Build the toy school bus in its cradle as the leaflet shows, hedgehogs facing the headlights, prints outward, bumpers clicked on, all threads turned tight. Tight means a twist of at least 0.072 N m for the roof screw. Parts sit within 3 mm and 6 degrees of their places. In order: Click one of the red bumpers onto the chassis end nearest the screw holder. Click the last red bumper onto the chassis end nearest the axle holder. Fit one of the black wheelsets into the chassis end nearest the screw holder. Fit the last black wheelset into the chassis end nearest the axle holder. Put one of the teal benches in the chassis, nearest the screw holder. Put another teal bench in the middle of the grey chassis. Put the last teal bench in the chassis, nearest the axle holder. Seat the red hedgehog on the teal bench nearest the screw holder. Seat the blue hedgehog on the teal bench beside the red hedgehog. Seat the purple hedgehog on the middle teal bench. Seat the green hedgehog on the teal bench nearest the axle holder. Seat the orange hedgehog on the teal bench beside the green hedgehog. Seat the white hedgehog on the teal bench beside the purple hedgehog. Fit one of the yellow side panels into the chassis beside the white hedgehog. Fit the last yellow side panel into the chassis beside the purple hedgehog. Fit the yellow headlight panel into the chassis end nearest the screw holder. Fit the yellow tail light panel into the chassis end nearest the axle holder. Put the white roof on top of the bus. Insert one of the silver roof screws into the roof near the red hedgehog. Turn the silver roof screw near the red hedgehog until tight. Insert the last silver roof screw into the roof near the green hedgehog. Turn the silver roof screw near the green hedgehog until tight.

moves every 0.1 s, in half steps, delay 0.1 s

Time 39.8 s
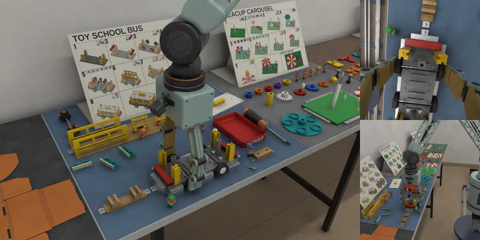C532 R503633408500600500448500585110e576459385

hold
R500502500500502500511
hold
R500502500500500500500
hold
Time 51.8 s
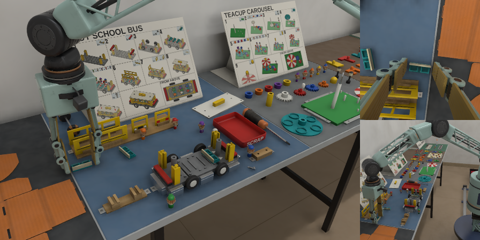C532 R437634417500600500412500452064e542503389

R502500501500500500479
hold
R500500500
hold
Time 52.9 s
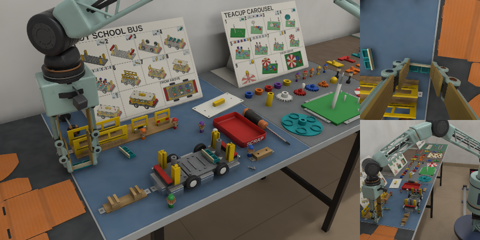C532 R437633417500600500412500452051e542502389

R507424499500504500500
R528412499500516500500
R553416499499530497500
R582438496499546497500
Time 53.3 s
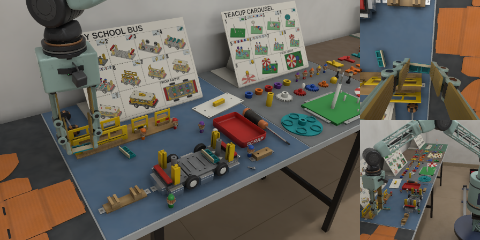C532 R441617417499600500409499459051e547493388

R599466496499556497500
R609488495499562497500
R611494496497564496500
R613498497497564494500
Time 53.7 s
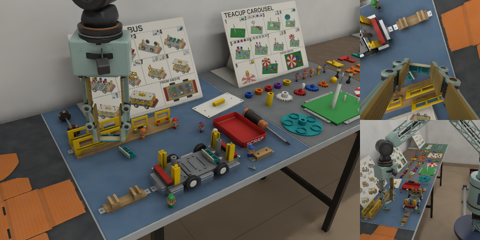C532 R461610416497600501400497500051e562473386

R613500497497564494500
R611502496498564495500
R611500496498564495500
R611500496498564495500
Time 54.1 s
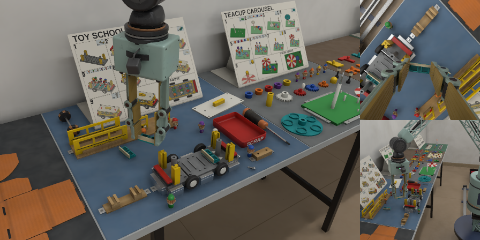C532 R485610415497600500411497546051e577459385

R609504495498562495500
R595518496498554495500
R576534498498544495500
R550550500498530495500
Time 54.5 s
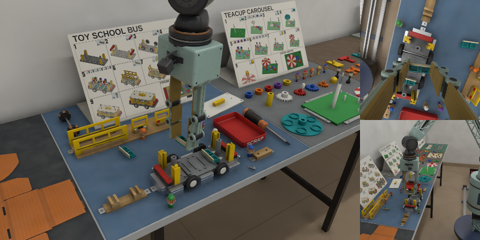C532 R506612414497600500438498578051e590448384

R530556500500516496500
R512550499500508496500
R504534500
R500516500500500500500
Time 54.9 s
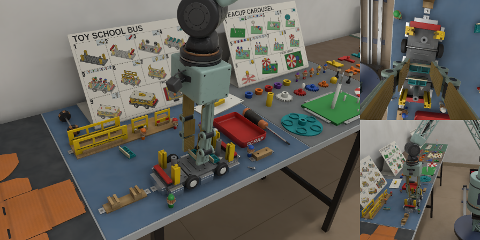C532 R512623414500600500448500585051e587451386

hold
hold
R498506499
R498512499
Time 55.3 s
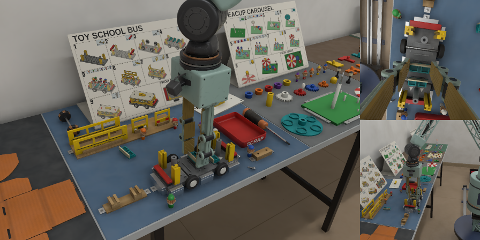C532 R512624414500600500448500585051e586452387

R498514499
R500512500
R500508500
hold
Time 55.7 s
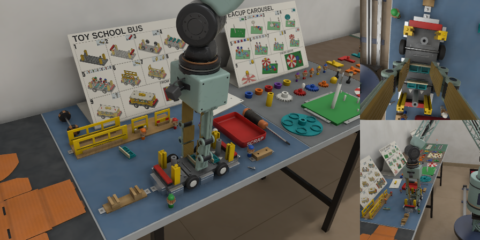C532 R511627413500600500447500585051e584453387

hold
hold
R500502500500500500510
R500502500500500500506
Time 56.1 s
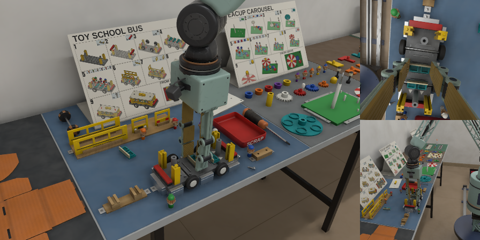C532 R511627413499600500447500585051e584453387

hold
hold
R500498500
R500490500
R499476502
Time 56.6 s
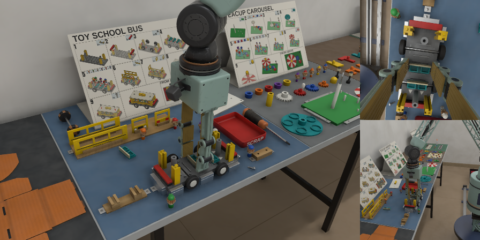C532 R511627413499600500447500585057e584453387

R491452504500508500500
R477438508500520500460
R445452518500546500460
R416480530498570499460
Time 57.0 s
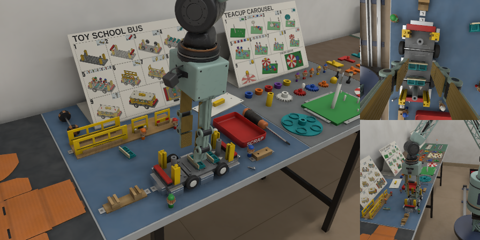C532 R509618414499600500453499588056e588450386

R399500537499582497471
R396500537500584500500
R394502537502586501500
R398504538501586503500
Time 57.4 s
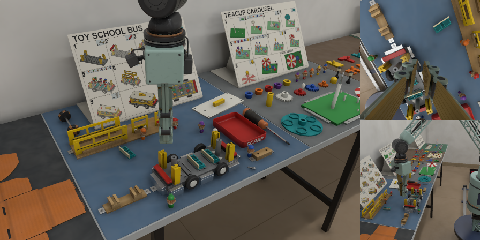C532 R490615421501600500507500600015e578459389

R399506537501582503500
R407510534503576504500
R428528525503558504500
R452544517502540505500
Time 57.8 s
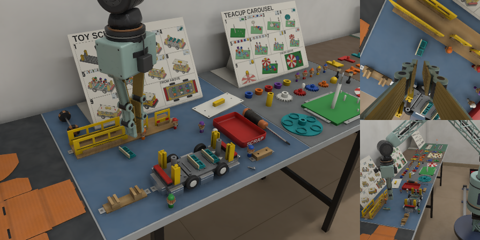C532 R470615429502600499562499579015e565473394

R475546509502520505500
R492534502
R498516499
hold
